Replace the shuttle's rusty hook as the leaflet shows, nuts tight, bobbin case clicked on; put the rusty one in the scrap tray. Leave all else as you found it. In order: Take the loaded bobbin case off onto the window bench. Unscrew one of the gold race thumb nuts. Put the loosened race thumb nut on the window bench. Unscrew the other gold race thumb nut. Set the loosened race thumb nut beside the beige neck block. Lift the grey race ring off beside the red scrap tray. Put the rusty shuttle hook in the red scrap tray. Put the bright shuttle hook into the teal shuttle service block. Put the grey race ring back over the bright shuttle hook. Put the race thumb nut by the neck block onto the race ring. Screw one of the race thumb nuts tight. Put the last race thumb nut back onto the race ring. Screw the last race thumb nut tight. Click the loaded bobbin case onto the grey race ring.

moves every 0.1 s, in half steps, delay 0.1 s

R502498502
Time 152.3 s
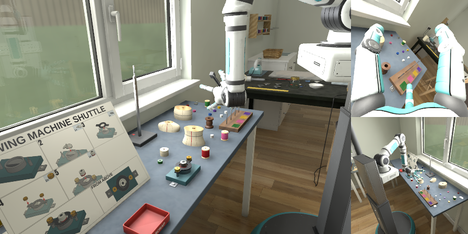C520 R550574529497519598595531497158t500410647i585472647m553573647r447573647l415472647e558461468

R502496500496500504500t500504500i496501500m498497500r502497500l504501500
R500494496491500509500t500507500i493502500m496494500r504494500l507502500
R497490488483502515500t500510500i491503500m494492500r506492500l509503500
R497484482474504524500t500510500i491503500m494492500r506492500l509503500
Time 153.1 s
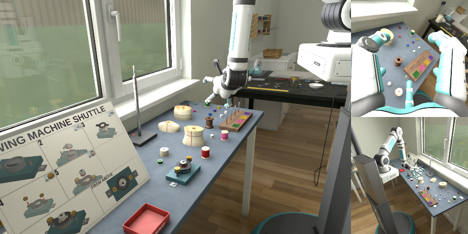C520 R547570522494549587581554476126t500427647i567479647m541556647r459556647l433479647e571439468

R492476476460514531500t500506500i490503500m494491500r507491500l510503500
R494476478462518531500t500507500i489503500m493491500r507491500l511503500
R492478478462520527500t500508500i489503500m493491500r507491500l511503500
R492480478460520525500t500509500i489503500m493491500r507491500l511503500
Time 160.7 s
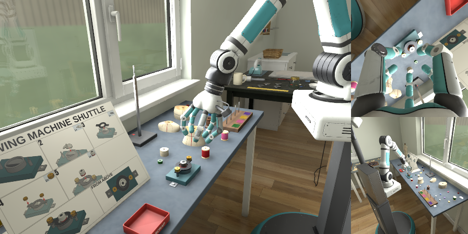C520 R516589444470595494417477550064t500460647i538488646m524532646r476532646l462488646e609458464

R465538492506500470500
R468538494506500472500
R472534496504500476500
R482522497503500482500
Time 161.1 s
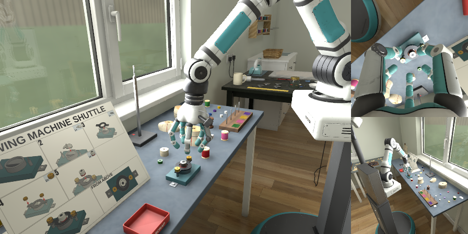C520 R509597443492600499413493549064t500460647i538488646m524532646r476532646l462488646e591467461

R490512497503500488500
R496504498
hold
hold
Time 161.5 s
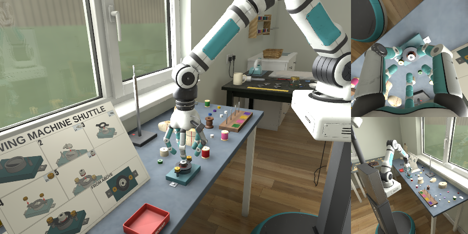C520 R507600442500600500413499549064t500460647i538488646m524532646r476532646l462488646e584473459

R500500502t500502500i499500500m499499500r501499500l501501500
R500504502t500505500i496502500m497497500r503496500l504502500
R500508504t500509500i492503500m495494500r505494500l508503500
R498512504t500510500i490503500m494492500r506492500l510503500
R498514502500502500500t500511500i489503500m494491500r507491500l511503500
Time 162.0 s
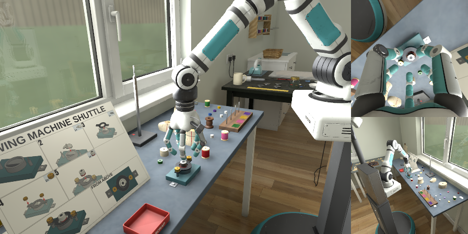C520 R506601442499600500413499549056t500465647i534489646m521530646r478529646l466489646e583473459

R498514502t500505500i490503500m494491500r507491500l510503500
R498514504t500505500i495502500m497496500r503496500l505501500
R498514504t500504500i496501500m497496500r503496500l504501500
R498514504t500508497i490503496m494492496r506492496l510503496
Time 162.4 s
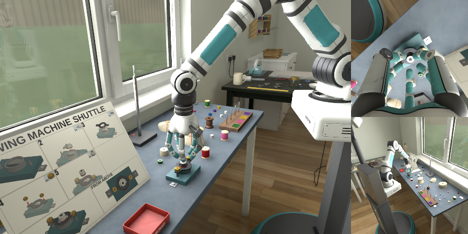C520 R505605443500600501413499550034t500475647i523492647m515520646r486520647l477492647e580476459

R498514502t500501500i499500500m500499500r501499500l501501500
R498514502m500500501
R498514502500502500500r498503502
R500514504
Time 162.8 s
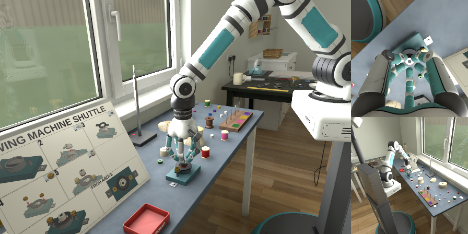C520 R504609443500600501414499550028t500478646i521493646m513518646r487518646l479494646e578478458

R500514504
R500514502
R502512500
R502508500
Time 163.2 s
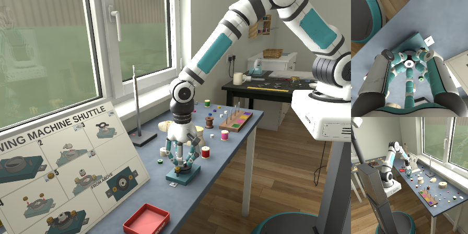C520 R504612443500600501414500551029t500477647i522493646m513518647r487518647l478493646e577479458

R502504502
R502504502t500501500i500501500
hold
hold
Rt500503500i498502500m498497500r502497500l503501500
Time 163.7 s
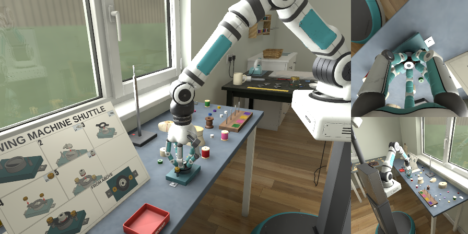C520 R504613443500600500414500551029t500478647i521493646m513518647r487518647l478493646e576480458

Rt500505500i496502500m497496500r503496500l505501500
Rm497496500r503496500
Rt500505500i496501500m497496500r503496500l505501500
Rt500499500i496501500m497496500r500499500l500499500
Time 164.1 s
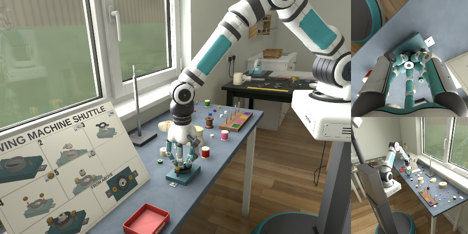C520 R504613443500600501414499551021t500482647i518494646m511514647r489515647l481494647e576480458

Ri496501501m499499500l499500500
Ri495502500
Rt500506498i495502497m496495497r505494497l508503497
Rt500514493i485505489m489485489r512485489l519506489
Rt500521488i476508481m484477480r518477481l528509481
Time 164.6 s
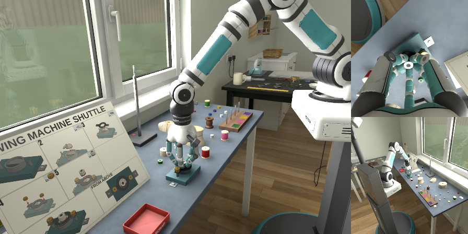C520 R504613443500600500414499551018t500482646i514495647m509513647r489514647l482494647e576480458

R504504502t500521487i473509479m483476478r518476479l529509479
Ri475508481m483476479r517475480l528509480
Rt500519489r516475480
Rm484476480
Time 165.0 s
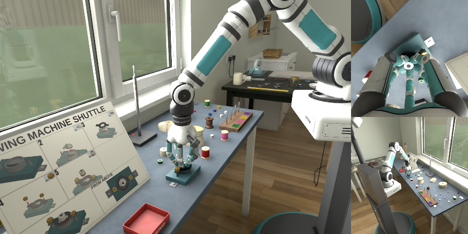C520 R504613443500600500414500551015t500484645i513496645m508512646r491514646l483495646e576480458

hold
hold
R504500502
R504496502
R504490502
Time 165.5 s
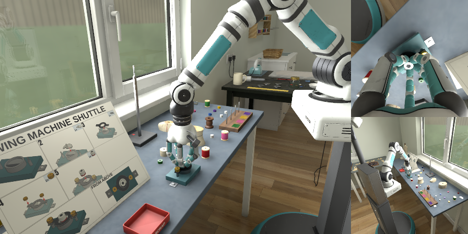C520 R504613443500600500414500551015t500484646i513495645m508512646r491514646l483495646e576480458

R502484502t500519488i476510482r515475480l529508480
R502474504
R503470514
R504470532
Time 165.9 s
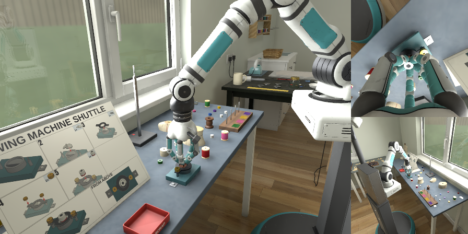C520 R504609444500600501414500551015t500484646i513495645m508512646r491514646l483495646e578478458

R504476556
R506484580i477510482r514474480
R507494594
R507498598
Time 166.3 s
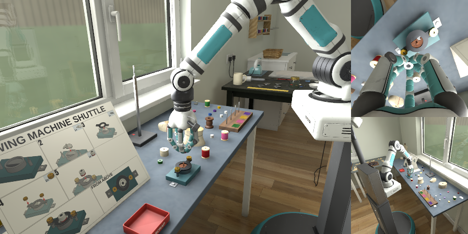C520 R505605457500600500414500551015t500484646i513495645m508512646r491513646l483495646e581475464

R506506588
R505516570
R505532548
R504546524t500520488i477511483r514474480
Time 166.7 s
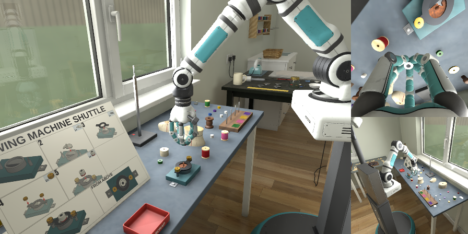C520 R506608475500600500414500551015t500484646i513495645m508512646r491513646l483495646e580475472

R503552508
R502546502
R502534502
R502524502
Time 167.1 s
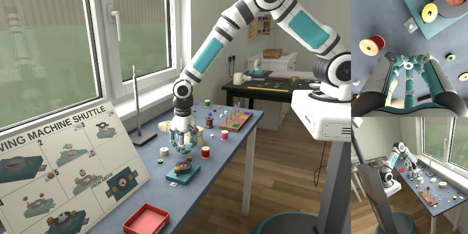C520 R506619477500600500414500551015t500484646i513496645m508512646r491513646l483495646e575480474

R502514502
R502508500t501520487i478511483m485476480
hold
hold
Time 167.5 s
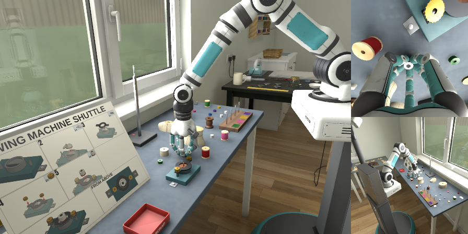C520 R506622477500600501414500551015t500484646i513496645m508512646r491513646l483495646e573482474

Rt500510494i488506492m492487491r507486491l516505491
Rt500500501i499500500m499500500r500499500l501500500
Rt500499500i501500500m500501500r500501500l499500500
hold
Rt500500499i501500499m500500499r500500499l500500499
Rt500499499m501500499r499500499l500500499
Rt500496500i504499500m503503500r498502500l497499500
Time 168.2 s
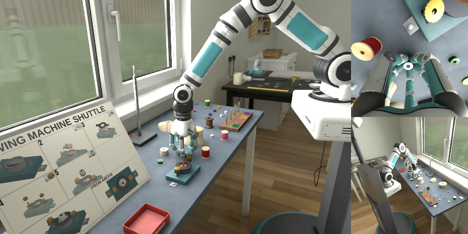C520 R506622477500600501414500551020t500481646i515495645m509514646r490515646l480494646e573482474

Rt500496500i504499500m503503500r497503500l497499500
R502494502i503499500r498502500
R502488502t500499500i503499501m502503500l499500500
R502480502i503499501r499501500l501500500
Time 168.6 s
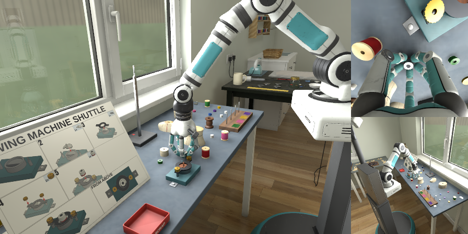C520 R506621477500600501414500551027t500478646i519494645m512517646r487518646l478493646e573482474

R502470502m502502501l501500500
R502454502
R502444500500504500500i501500501
R504446494500514500500
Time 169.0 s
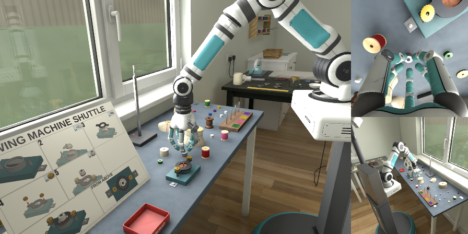C520 R506614477500600501414499551029t500478646i521493646m513518646r487518646l478493646e576479474

R503454486498530500500i501500500
R504470476498554500500
R508486467500574500500
R509496461500586500500
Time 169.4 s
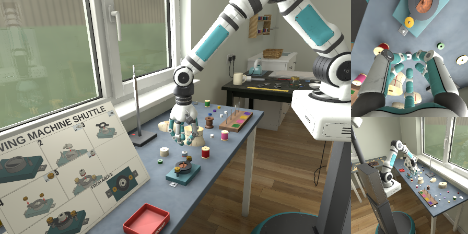C520 R506606472499600500434500575029t500478646i522493646m513518647r487519646l478493646e581474472

R507500459500592500500
R507500459500594500500
R507500461498596500500
R509502461498596500500
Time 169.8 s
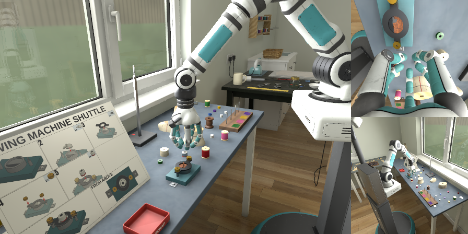C520 R508606463500600501498499600029t500478646i522493646m513518647r487519646l478493646e582473468

R509502461500592500500
R507506461500584500500
R506512470500572500500
R505520482500550500500
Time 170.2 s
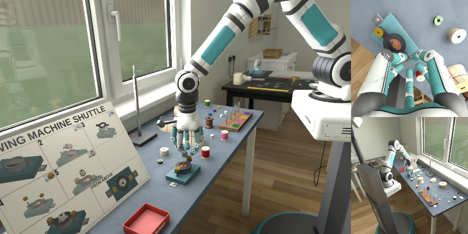C520 R509608454500600501560499580029t500478646i522493646m513518647r487519646l478493646e582474464

R503524490498528500500
R502520496498512502500
R504514500
R504508502
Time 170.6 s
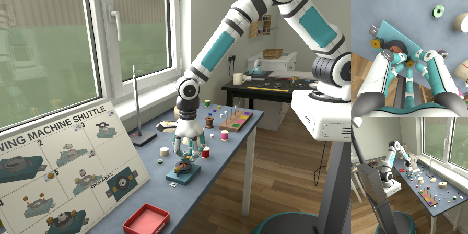C520 R509613452500600500575500566029t500478646i522493646m513518647r487519646l478493646e579476462

R502504502
hold
Rt500499501l499499501
hold
R502502502
Rt500501501i498501500m499498500r501499500
Rt500504500i496501500m497496500r502497500
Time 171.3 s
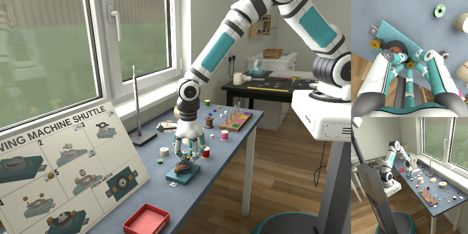C520 R509613452500600500575500567029t500478646i522493646m513518647r487518646l479494646e579476462

hold
R504504504502498498500t500504500i496501500m497496500r502497500
Rt500504500i496501500m497496500r502497500
R502504502500496500500i496502500m497496500r502497500
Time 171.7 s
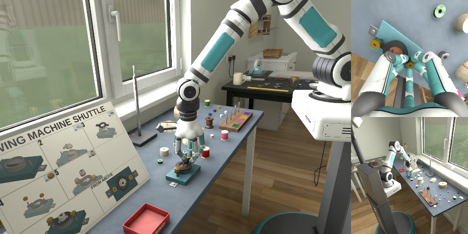C520 R509613452500600500574500567020t500483646i518494646m510514647r489516646l479493646e579477462

R502504502500484500500t500504500i496502500m500499499r503496500
R504502502502446500500t500504500i495502500m500500499r503496500
R504502502502410500500t500504501i495501500r500501500
R504502502500396500500t500499500i499500499m499499499r502499499l500501500
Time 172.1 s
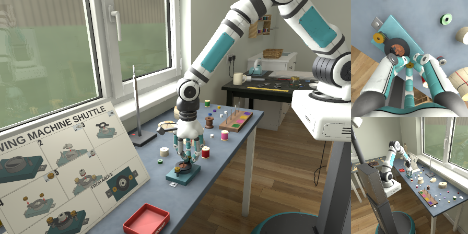C520 R509613452500600500553500585016t500487646i514496647m510514647r489513648l479492647e579477462

R504504504500394500500t500502498i494502496m495493496r507493495l507503497
R504504504502394500500t500507495i488504492m491488492r512486491l513505493
R504502502502394500500t500511494i483504490m490486491r513484488l516505491
R506502502500394498500i483501490m493489493r512485489l511504494
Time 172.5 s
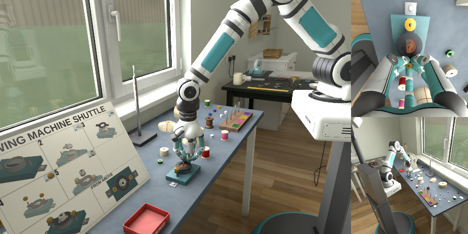C520 R509613452499600500467499594012t500487646i514501646m507511645r489512647l484494644e579476462

R506502502500394498500i482497490m493488492
R506502504502394500500i482493491r513487490l510505494
R504500504502394500500i486502492l509505495
R504500504500394500500m493489492r511488491l509504495
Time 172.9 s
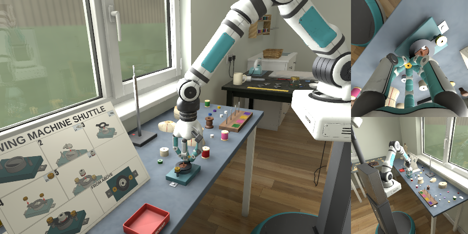C520 R509613452499600500410499543011t500486646i511499645m506510645r491512646l484495644e579476462

R504500504500394500500
R502500504500394500500t500512493i486503491r509488491l509503495
R502500504502394500500
R500500504502394500500
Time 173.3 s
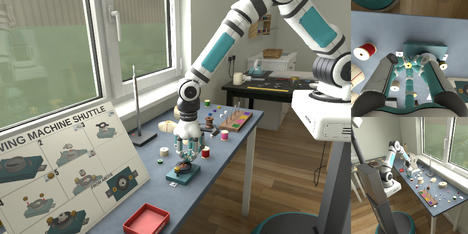C520 R510613452500600499403500475011t500486646i512500645m506510645r492512646l484495644e579476462

R500500504500394500500i486504491m494488492r508488492
R498500504500394500500
R498500504500394502500
R498500502500394502500r515490491l507502496
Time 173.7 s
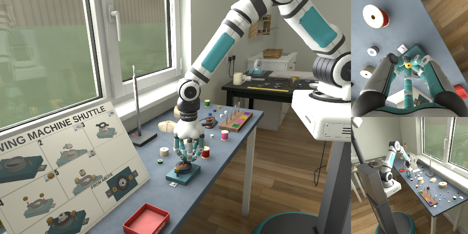C520 R510613452500600500450500413013t500486646i512500645m507510645r487509646l485495644e579477462

R498500502500394500500r518493491
R496500500500394500500r520496491l507500497
R498500500498394500500t500512493i483499491m493486491r522501493
R498500498498394500500t500511494i483498491r522504495l508505495
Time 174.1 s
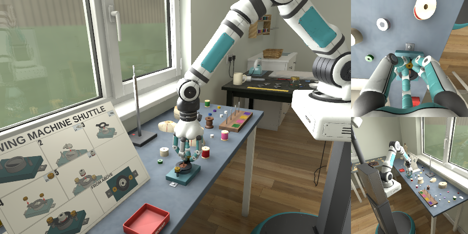C520 R510614453501600500526500404012t500487646i513503645m508511645r486505644l486493643e579477463

R500500500500394502500t500512493i484497491m490486489l507504495
R500500500500400502500i483495492m490488491r515499495
R500500500500438500500i483496491m490489492r514497494l508501496
R500500500500478500500
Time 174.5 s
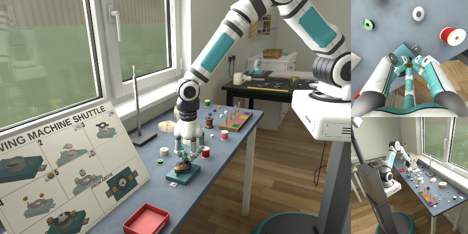C520 R510613452501600500584499446011t500486646i514503645m510509645r491510645l486495643e579477463

Rm489490492l508499496
hold
Rt500510495i486498493m491492494r510497496l506500497
Rt500503498i495499498m497497498r503499499l502500499
Rt500499500i501500500m501500500r500501500l500501500
R500500500500502502500r500501500l499500500
R500500500500510502500t500499500i500499500m500501500r500501500l499500500
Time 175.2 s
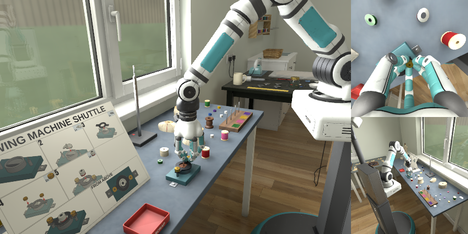C520 R510613452501600500586499449014t500485646i516503646m511510646r491510645l486495644e579477462

R500500502500546500500i500499500r499501500l498499500
R502500502498584500500t500497499i503498499m500503499r498503500l497499500
R502500502498602500500m500501499r497503500l498499500
R500500502500604500500t500497499i502500499r496503501
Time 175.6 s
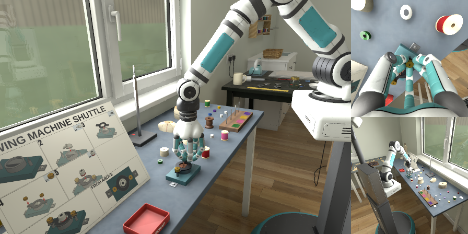C520 R510614452500600499548499412018t500482646i518501646m511513645r491512645l483494643e579477463

R500498502500604500500t500499500r496503501l501500500
R502498502500604500500i500501500l502501500
R502498502500604500500m501500500l503501500
R502498502500604500500i499501500r498501502l503501500
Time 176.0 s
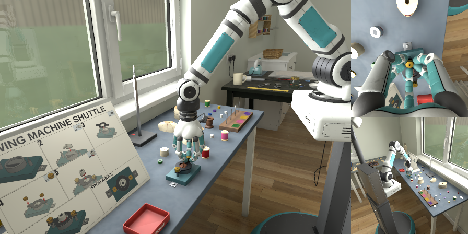C520 R509614452500600499480499402021t500481646i520501646m511513645r489514645l484494644e579477463

R502500502500604500500
R502500502500604500500t500501500
R504500502500604498500l502500499
R502500500500604500500r500499500l503500499
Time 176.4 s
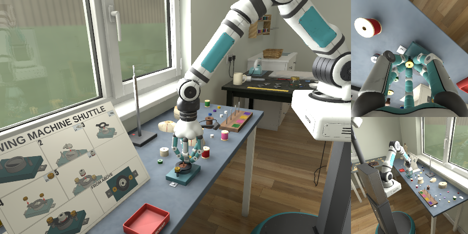C520 R509614453500600500416500445021t500481646i519501646m512513645r487515646l485495644e579476463

R500500500500604500500r501499499
R500500500500604500500i499504499r502499499l503500498
R498500500500606502500i499505499l504500498
R496500502500606502500i500509498
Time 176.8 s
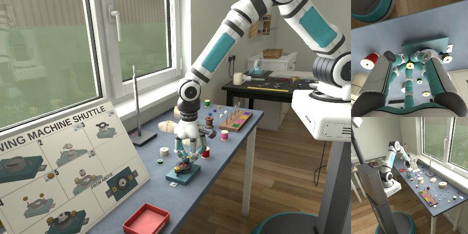C520 R510614452500600500405500531020t500482646i516490646m513512645r488514646l487495643e579476462

R494498502500604502500i501513498m499502501
R494498502500604502500i503517499
R494500502500606502500i504516500m498503502l502501499
R494498504500606502500i507519500m497504502l500501500
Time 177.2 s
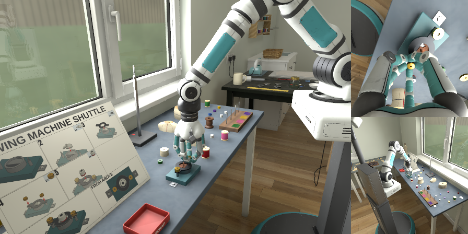C520 R511614452501600501446500584021t500482646i511488644m515511645r489514646l488495643e579476462

R492498507500606502500i509521500l499500500
R493498509500606502500i511521500m494501499l498500501
R488500507500608504500i505516499
R494504506500608500500t500499500m497498498
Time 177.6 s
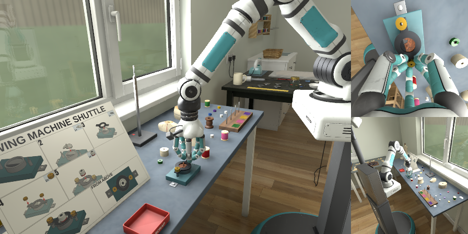C520 R510613452500600500522500598022t500482646i521506645m512516647r489514646l487495643e579476462

R498500502500602502500i499498500m501498499l500499500
R500500502500570502500i498494500m502498499
R502500502500528500500t500497502
Rt500497502i498497500m502499500l502500499
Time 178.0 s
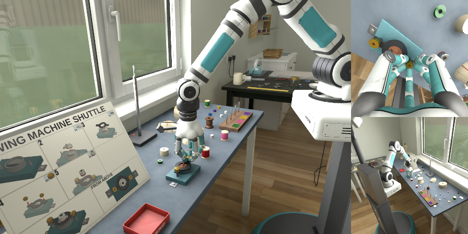C520 R509613453500600500574500567020t500482645i522505645m511514645r489514646l485495644e579477463

Rt500496502i498497500
Rt500497502i497490501m500502501r500501501l496499502
Rt500501501i494492501m498499501r502498501
Rt500502501l496499502
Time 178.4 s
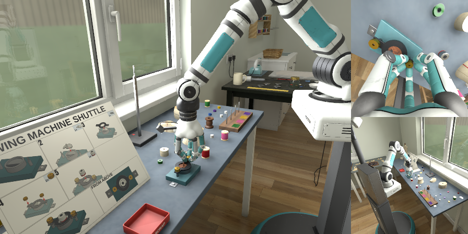C520 R509613453500600500575500566021t500482645i519498646m511515646r489515646l484494645e579477463

Rt500503501i495500500m497497500r503496500
R502502502502498500500t500503501i495501500m497496500r501500500
R504502502502496500500t500504500i495502500m497496500
R504502502500492500500t500499500i495502500m500500499
